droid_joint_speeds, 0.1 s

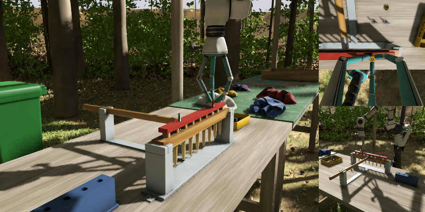R joints 154 14 94 123 40 48 -123, 186 -626 188, 0 -1 -100, -99 -14 0, 17, tips 0 -13 199, 14 8 199, -12 8 199. Torso joints 315. Base. Camera 636 206 369, -29 -93 -21, -95 30 -1

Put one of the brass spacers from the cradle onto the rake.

[0.01, 0.05, 0.05, 0.03, 0.03, -0.09, -0.02, 0.99, 0.000, -0.010, 0.005, 0.008, 0.011, 0.001, -0.001, -0.013, -0.007, 0.000, 0.000, 0.000, 0.00]
